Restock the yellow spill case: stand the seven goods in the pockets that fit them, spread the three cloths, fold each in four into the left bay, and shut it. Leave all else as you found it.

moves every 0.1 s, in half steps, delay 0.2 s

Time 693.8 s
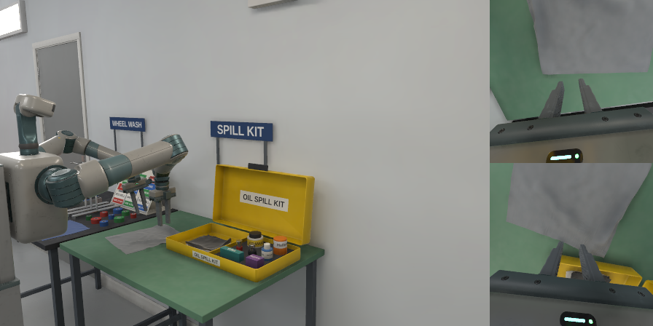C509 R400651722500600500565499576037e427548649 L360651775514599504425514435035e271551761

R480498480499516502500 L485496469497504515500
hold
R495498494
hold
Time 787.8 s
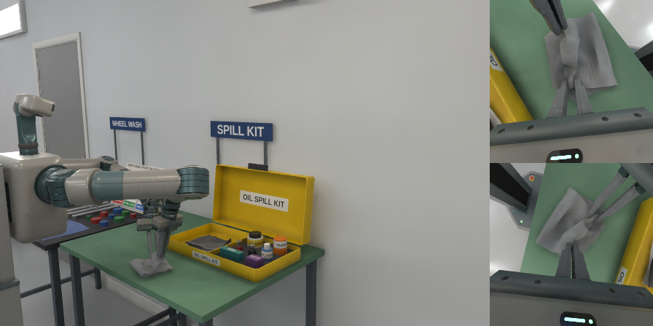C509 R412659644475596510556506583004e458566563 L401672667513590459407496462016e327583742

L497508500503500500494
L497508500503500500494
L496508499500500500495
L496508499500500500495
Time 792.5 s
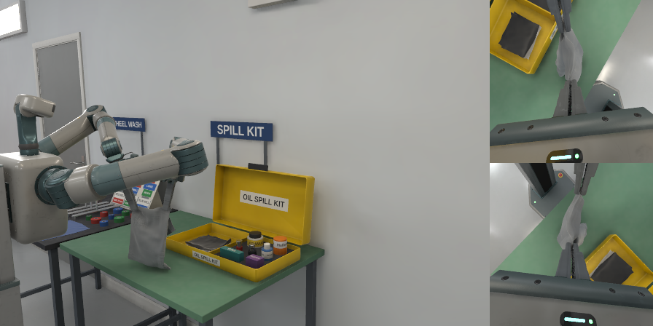C509 R418611652474596502507500600004e455546567 L386612654531595498494500400003e326521726

R495448516500458500500e493472547 L497450468500458500500
R496454519501460498500 L495456474500460500500
R492466524500464497500 L493466482500464500500
R487496535500470497500 L487492501498472499500e498478479
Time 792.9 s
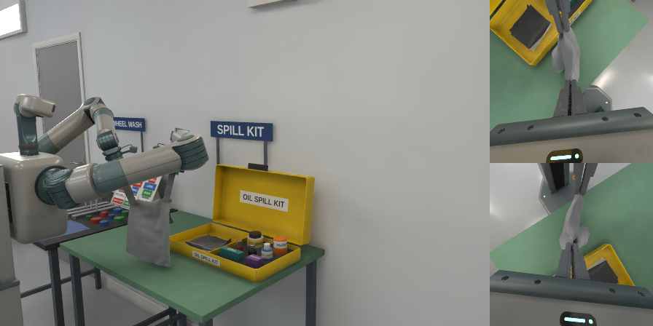C509 R418603654474596496483500599004e455543574 L386604648530595505517500402003e328512716

R478522546498478499500 L482520521498478499500
R473546557500484500500 L478544541500484500500
R471556563500488500500 L473558550500488500500
R470562565502490501500 L472562554500490500500
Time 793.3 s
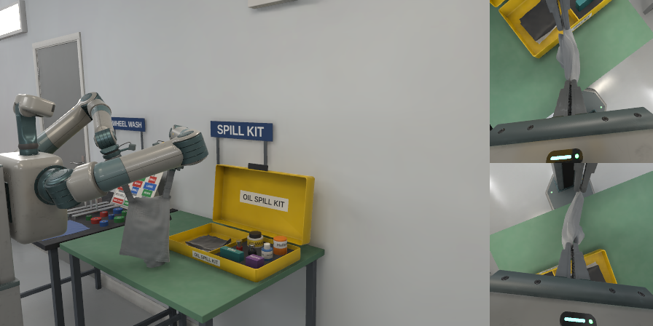C509 R416603660476597491467501594004e454540583 L384603649529595510533500406003e328507711

R468562563503492500500 L470564555500492500500
R464566566503494500500e490528577 L467566558
R465570568e487530582 L467570562
R463572570e485532581 L466572567
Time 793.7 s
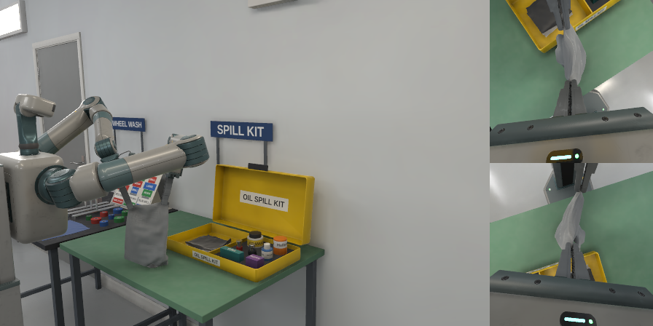C509 R412613671476596490462500592004e454544595 L380614658528595511538500408003e327511717

R465574571e484536580 L463574570
R466574570 L463574570
R465574568 L463574570
R465574568 L465574568e470554557
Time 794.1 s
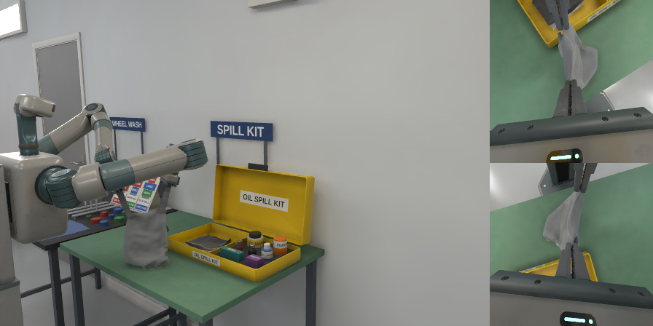C509 R406625682476597489461500592004e451549608 L375626669528595512539500408003e324518726

R465572568 L465574568e467558558
R466574570 L465574568e463560557
R465572568 L463572570
R465570571 L463570570
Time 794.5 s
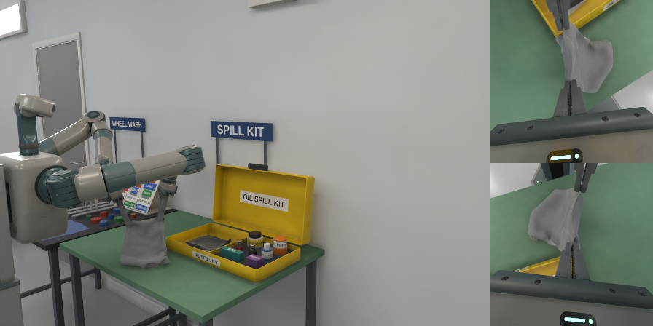C509 R401638694476597490461500592004e448556621 L370638680528595511539500408003e320527736

R465564571 L463564570
R465560571 L463560570
R465554571 L463556570e438546547
R465552571 L465552571e431550546
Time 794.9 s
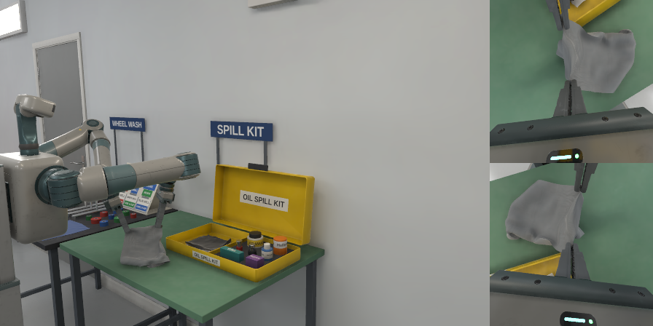C509 R396649706476596489461500592004e442564633 L365650692528595511539500408003e312538745

R465550571 L464550573e419564550
R465550571 L464548573e408576551
R465548571 L464548573e404582546
R467546568 L466546570e404580539
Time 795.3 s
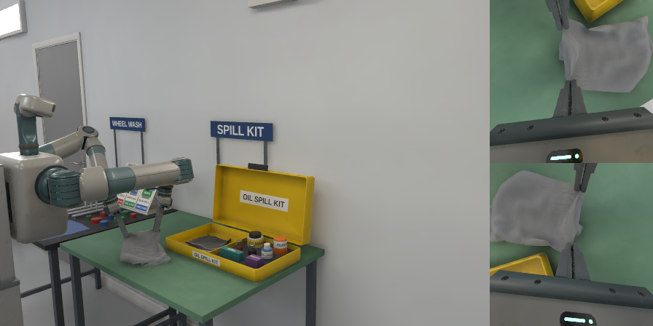C509 R391658718476596490461500592004e434571645 L359659704528595511539500408003e301546753

R469542562 L469542562e406580533
R477532548 L477532548e426560523
R483520533 L483522533
R491510516 L491512516
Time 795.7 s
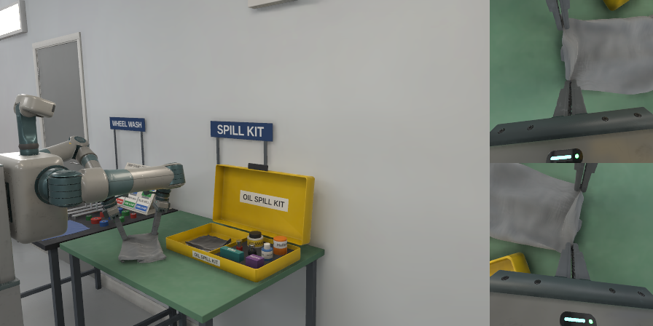C509 R385666729476596489461500592004e424578655 L354666716528595511539499408003e285559761

hold
hold
hold
hold
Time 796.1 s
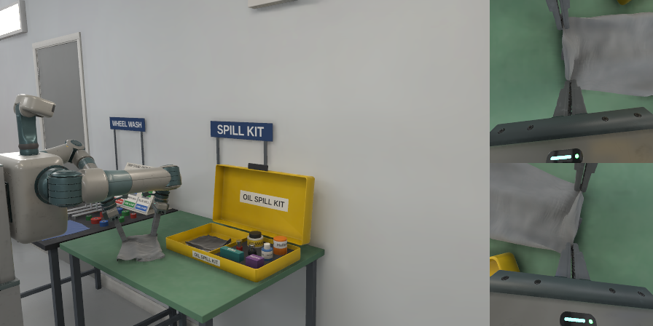C509 R384668733476597490461500592004e420580659 L353669719528595512539500408003e279564762

hold
hold
R504498495 L504498495
hold
hold
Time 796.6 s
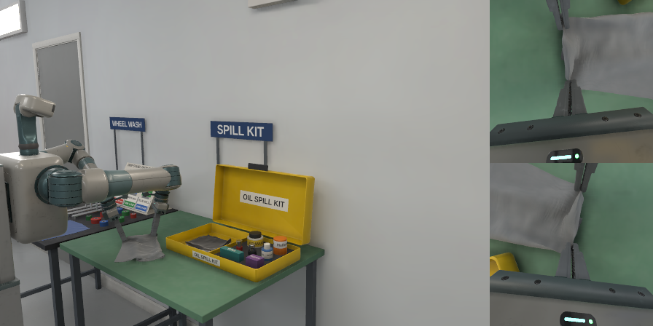C509 R384668733476597490461500592004e420580659 L352669719528595512539500408003e279564762

hold
hold
R500498497500500500516
hold
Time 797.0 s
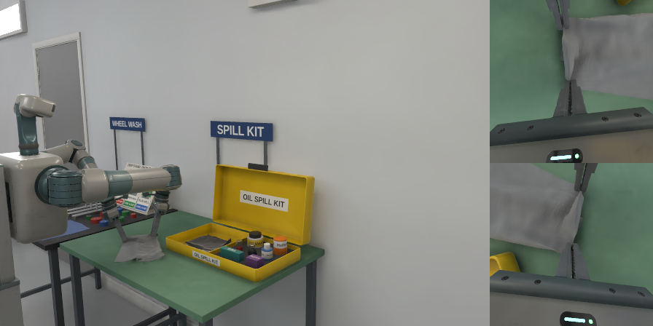C509 R384668732476597490461500592004e420580659 L353669719528595512539500408003e279564762

hold
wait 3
R501490496
R505480494501500498500
R510464490502500497500
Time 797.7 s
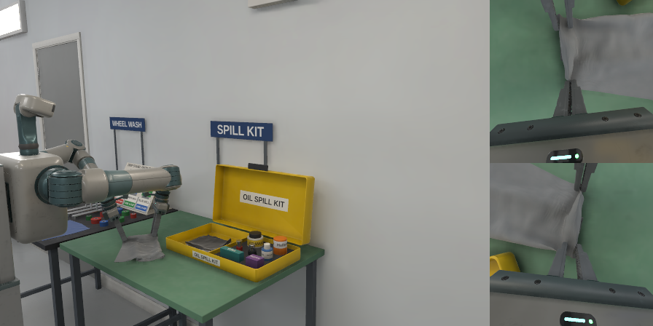C509 R384668732476597490461500592020e420580659 L353669719528595512539500408003e279564762

R512450484502500494503
R513444462503504490500
R509448437504510488507e546438457 Le499500502
R506460408505516484500
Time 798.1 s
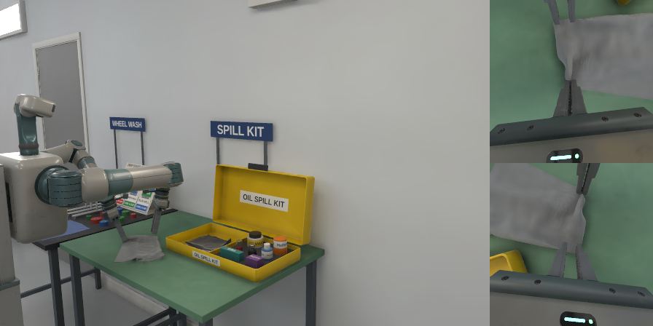C509 R386663731478597491461500592020e422577658 L353669719528595512539500408003e279564762

R501470384505520484511
R498478372506524482500
R496482368505524484503
R488488372505522484500
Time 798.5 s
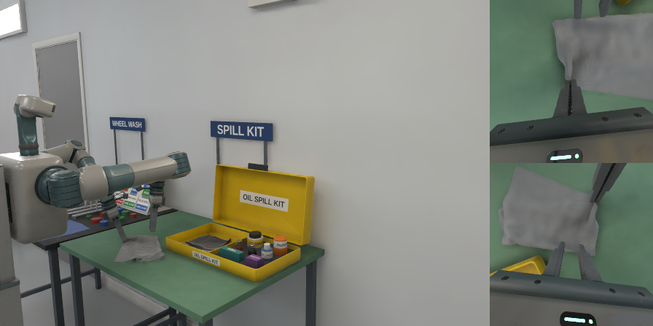C509 R386657717487599495469500595031e431566649 L353669719528595512539500408003e279564762

R480494376502520484500
R466502388501516488500
R455510400502512491500e500480493
R442518413499508494500
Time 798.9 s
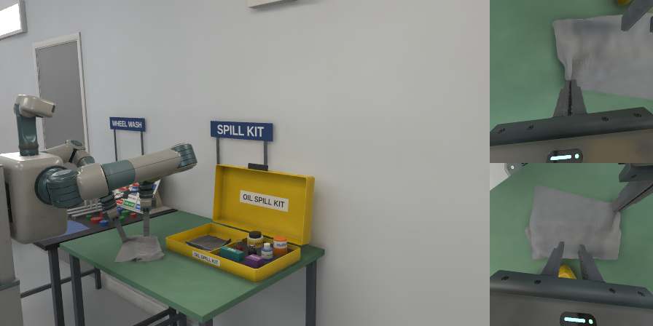C509 R384655696497600500482500598034e438556638 L353669719528595512539500408003e279564762

R432526420
R423530429498502499500
R421534432
R425530440
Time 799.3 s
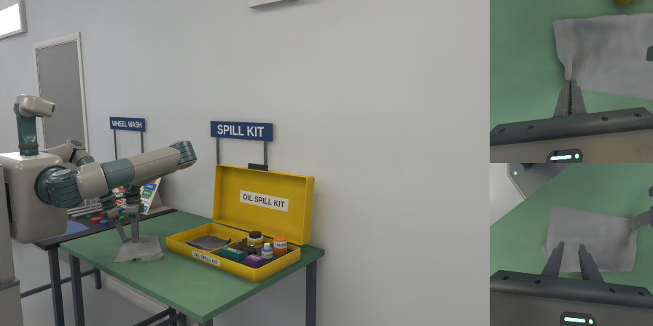C509 R375658682500600500486500599034e438554638 L353669719528595512539500408003e279564762

R436526448e477526535
R452518460e480518527
R467512473
R482506484
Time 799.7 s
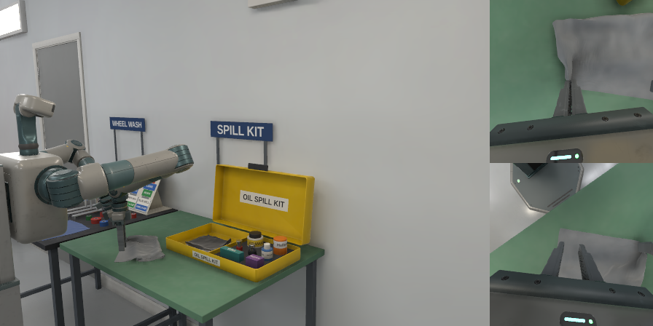C509 R363663673501600500486500599034e434558644 L353669719528595512539500408003e279564762

hold
hold
hold
R500498497500502500500 L500498500500500500504
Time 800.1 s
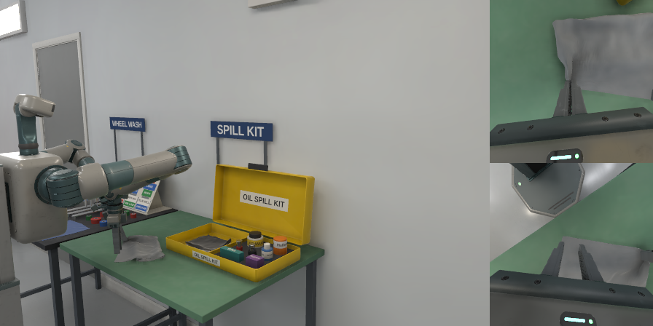C509 R360664671500600500486500599034e432560647 L353669719528595512539500408003e280564762

R500498497500506500500 L498498503500502503513
R501498496500512500500 L497498508498504506500
R502498497500516500500 L496500512497508508524
R502498497502518501500 L497500515497508510500
R502498497502520501500 L495500516497508510515e494492501
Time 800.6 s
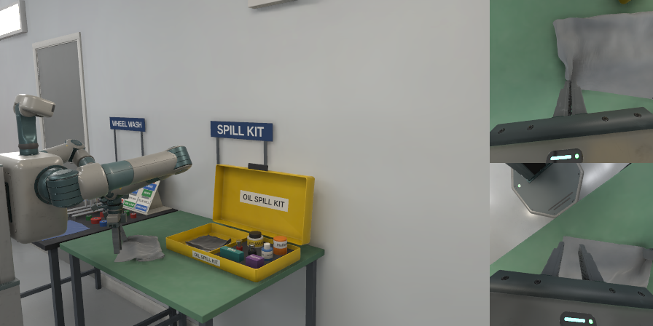C509 R360664671500600500490500600034e432560647 L353669720527596511538500407008e279564762

R501498496500520500500 L494500515497510510500
R501498496500520500500 L494500515497510510509
R501498496500520500500 L493500517497510510500e494496501
R501498496500520500500 L494498515497510510500e497500500
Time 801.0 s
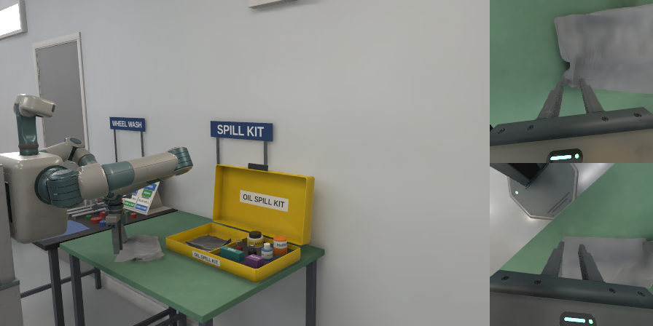C509 R360664670500600500501500600034e433561646 L352669723522597508533500405048e279562762

R501500496500524500500 L494494515496512512500
R501498496500526500500 L494488515496516512496
R502500494500532500500 L494480518498520513500
R502498494500536500500 L494476518498526513496
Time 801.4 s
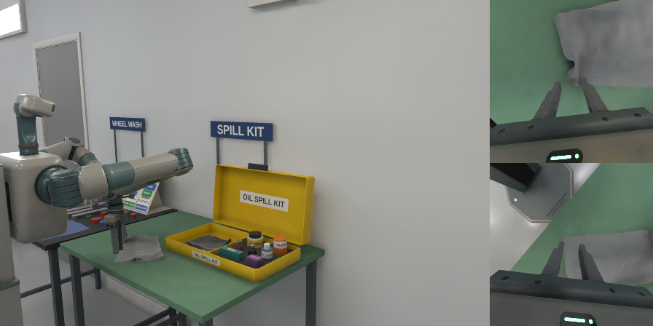C509 R360664670500600500514500599034e433562645 L351669726516599505526500404048e278561762

R502500494500538500500 L493472520498528516500
R502498494501540498500e506506495 L493472522498528516497
R504498495501538498500 L492474521498530516500
R502498494500538500500 L493476520499530514500
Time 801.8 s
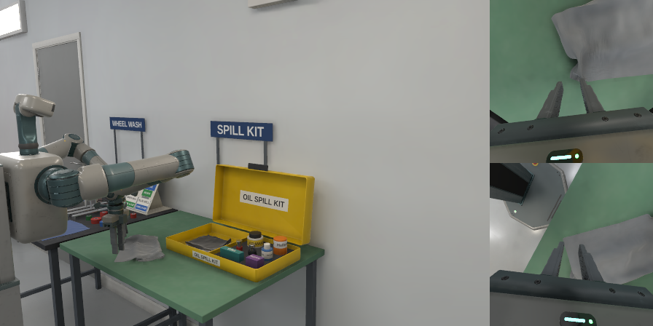C509 R361664670500600500533500594034e434564644 L350665729508600501512500401037e278556761

R501500496500536500500 L497482515500534510500
R501502496500534500500 L501488508500538507500
R501502496500532500500 L503494502499542504500e515494496
R501502496500532500500 L504498501500546503500
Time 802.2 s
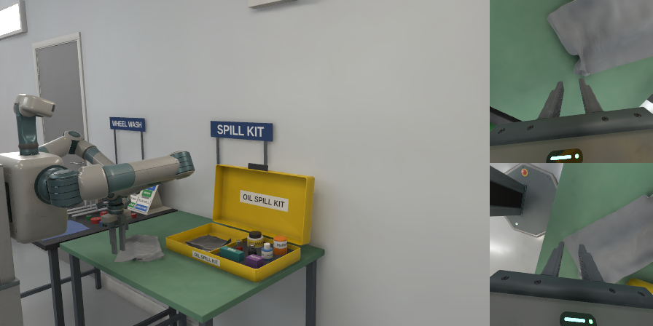C509 R361664669500600500553500585034e435565644 L349662733501600500494500400037e279553761

R501502496500530500500e506504495 L504500498502546501500
R504504495500530500500 L505500496500548500500
R504504495501530498500 L507500498500548500500
R502504497501530498500 L507500498500548500500
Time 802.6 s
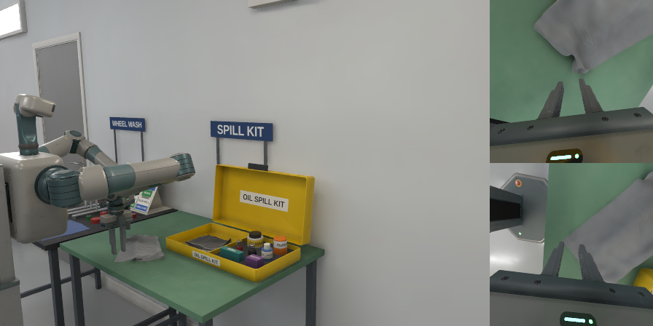C509 R361665669500600499567501574034e435567643 L350662733500600500469500405037e281552760

R501502496500530500500 L506502499501546498500
R501502496502530501500 L507502498501546498500
R501502496502530501500 L505502496500546500500e511502498
R501504496500530500500 L505500496500548500500
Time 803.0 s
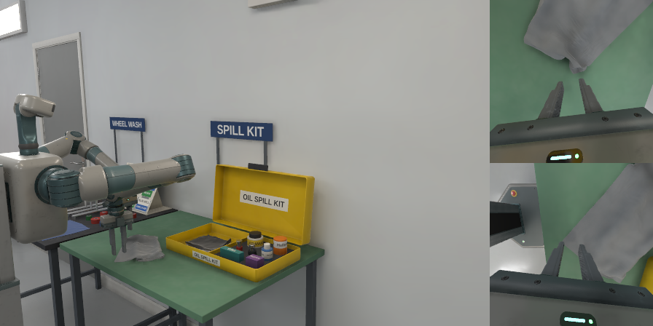C509 R362666669500600500579500561034e436568643 L351663733500600500444500417037e282553760

R501504496500530500500 L507500498500548500500
R501504496500530500500 L507502498500548500500
R501502496500530500500 L507502498500546500500
R501502496500530500500e504506495 L505502496500546500500
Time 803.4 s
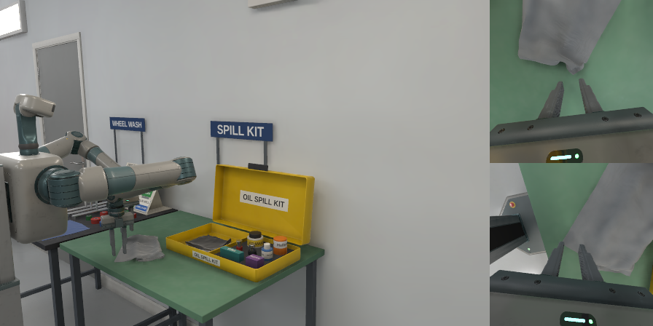C509 R362667668500600500588500547034e437570642 L352663733500600500424500435037e283553760

R501502496500530500500 L505500496500548500500
R501502496500530500500 L504500498500548500500e508500499
R501502496500528500500 L506500499501546498500
R501504496500526500500 L506500499501542498500
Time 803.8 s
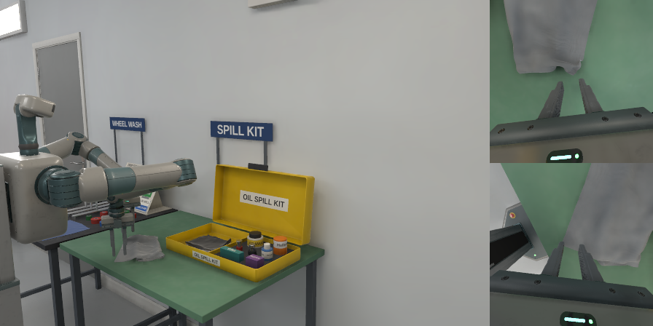C509 R362667668500600500595500531034e437572641 L353664733500600499409499458037e284554760

R501504496500524500500 L504500498500538500500
R501502496501520498500 L504500498500532500500
R502500497501514498500 L502500497500522500500
R500500497500510500500 L502500497500514500500
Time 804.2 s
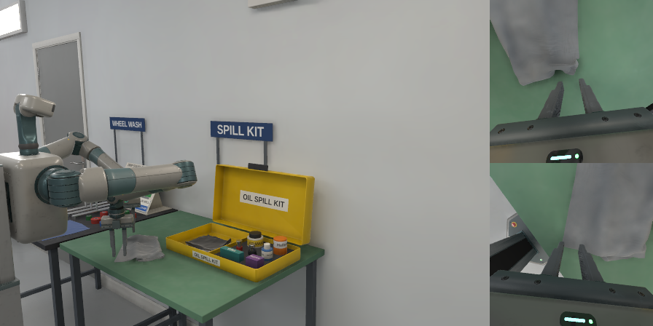C509 R362668668500600500599500516034e438573640 L354664733500600500402500481037e285554760

L500498497500508500500
L501498498
hold
hold
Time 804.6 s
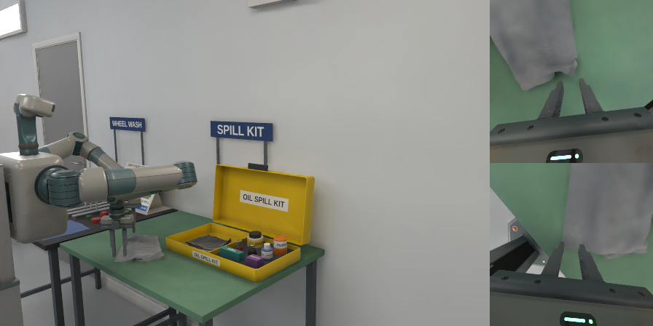C509 R363668668500600500599500511034e438574640 L354664733500600499401500489037e285554760

L500498497
hold
R500500497501500498503 L501502496
R500502497 L506506495
R500508497 L515518493
R500512497 L526528489
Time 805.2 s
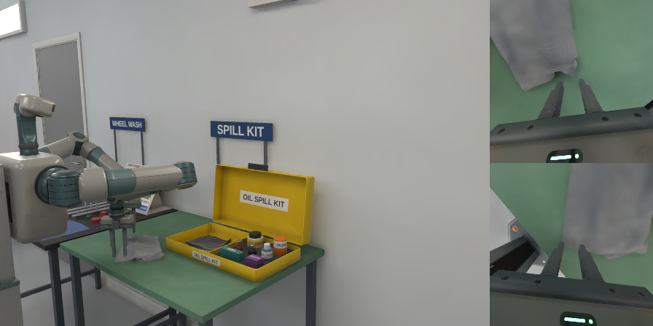C509 R363668668500600500599500510037e438574640 L354664733500600499401500489037e285555760

R500516497 L529534487
R500516497 L526532489
R500516497500500500503 L519526491
R500514497 L508520496e521512495
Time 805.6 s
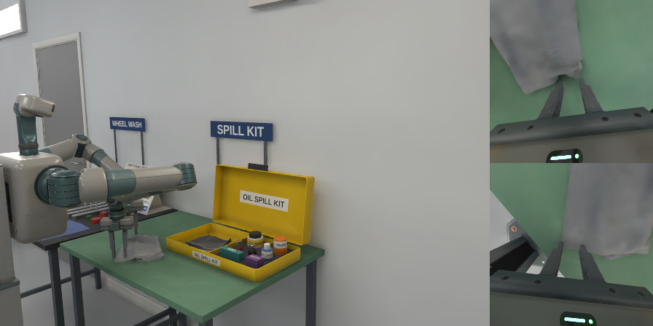C509 R362670667500600500599500511037e438576640 L358668732500600499401499489037e290558759

R498514499 L504516498e515506496
R498514499 L500514497e508508499
R500512497 L500510497501500498497
hold
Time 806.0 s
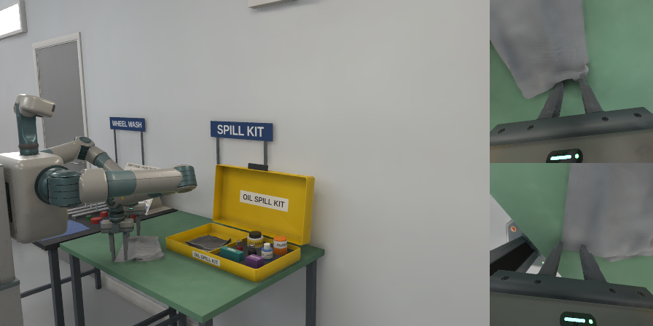C509 R362673667500600500599500511040e438578640 L360673731500600499401500489037e293560759

R500504497500500500497
R500504497500500500509
hold
hold
